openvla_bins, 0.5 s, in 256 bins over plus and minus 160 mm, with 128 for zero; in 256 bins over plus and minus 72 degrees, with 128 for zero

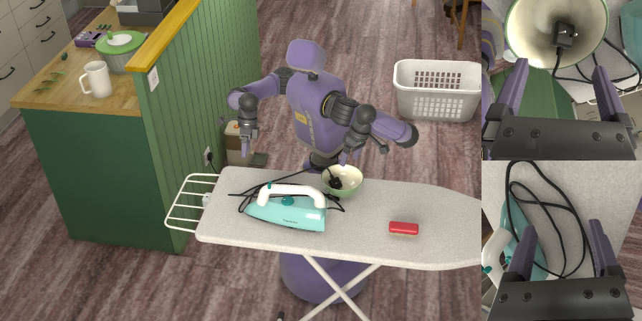R 16 -32 1957, -6 94 34, 18 -33 93, 52. L 361 -5 1870, -18 79 58, -70 32 -64, 65. Camera 2194, -9 -78 -61

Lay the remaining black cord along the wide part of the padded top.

128 128 128 128 128 128 197 79 143 119 121 110 113 164
